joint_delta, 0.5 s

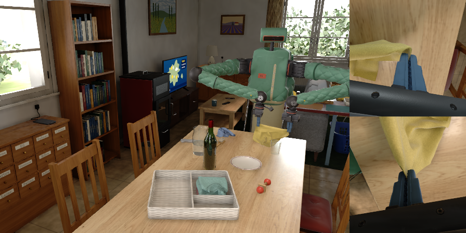R joints 90 28 -108 123 79 -75 4, 556 19 116, 1 0 -100, 100 5 1, 2. L joints 91 58 -112 131 76 -74 -118, 555 235 105, 0 0 -100, 23 97 0, 2. Torso joints 695. Base. Camera 2655 321 811, -87 -40 -30, -42 91 0

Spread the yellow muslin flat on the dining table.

R519520518522526484500501 L526499525517539473675498 T498 B500500500
